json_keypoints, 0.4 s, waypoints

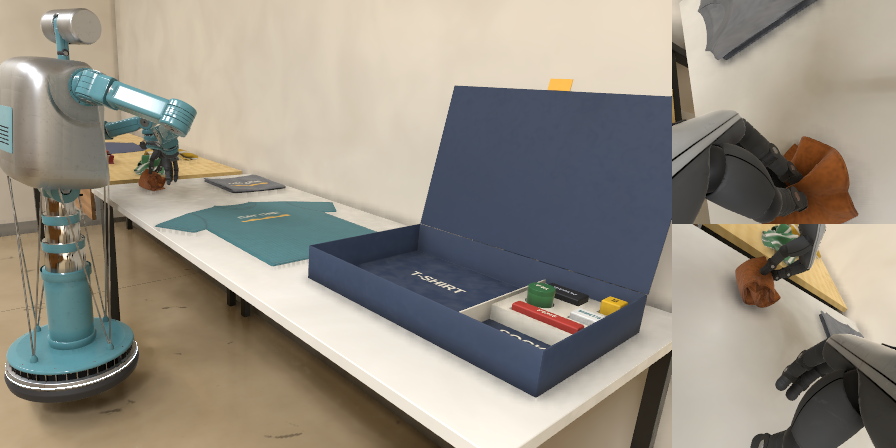R 356 -160 98, 0 0 -100, 68 73 0, 49, tips 15 15 124, 21 79 125, 4 78 125. L 429 112 79, -46 -8 -89, -87 -14 46, 1, tips 15 -34 125, 22 -50 126, 4 -50 125. Base. Camera -680 -1990 506, 71 65 -27, 68 -73 5
{"right": {"points": [356.8, -159.3, 217.5, 333.0, -184.6, 97.7, 379.8, -134.5, 97.4], "thumb": [15.4, 15.0, 124.2], "index": [21.1, 78.5, 125.0], "middle": [4.2, 78.5, 125.3]}, "left": {"points": [484.1, 121.3, 185.2, 419.8, 110.6, 83.8, 438.5, 113.6, 73.9], "thumb": [14.9, -33.6, 125.4], "index": [22.1, -49.8, 125.5], "middle": [3.6, -50.2, 124.8]}, "base": [0.0, 0.0, 0.000]}

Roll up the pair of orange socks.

{"right": {"points": [356.7, -159.2, 217.6, 333.0, -184.6, 97.7, 379.7, -134.5, 97.4]}, "left": {"points": [489.2, 121.5, 176.0, 411.4, 109.1, 84.9, 427.4, 111.7, 73.1], "thumb": [17.0, -57.3, 117.2], "index": [19.4, -35.6, 119.5], "middle": [4.2, -44.5, 121.9]}}
